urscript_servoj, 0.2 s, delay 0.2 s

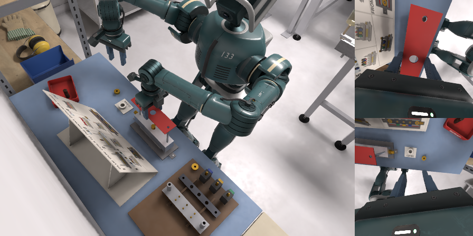R joints 115 53 -87 107 -69 107 -142, 403 -233 269, 1 0 -100, 34 -94 0, 44. L joints 111 14 -96 93 -70 89 -12, 420 -2 191, 0 1 -100, -100 -1 0, 55. Torso joints 368. Base. Camera 759 438 984, -41 -38 -83, -74 67 6
servoj([2.0137, 0.9206, -1.5229, 1.8622, -1.1957, 1.8642, -2.4831]) # right
rq_move(153) # right
servoj([1.9358, 0.2465, -1.6765, 1.6192, -1.2171, 1.5496, -0.2157]) # left
rq_move(128) # left
set_torso([0.368])
set_base([0.000, 0.000, 0.0000])

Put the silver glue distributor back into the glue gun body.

servoj([1.9227, 0.2472, -1.6858, 1.6282, -1.2305, 1.5353, -0.2107]) # left
rq_move(142) # left
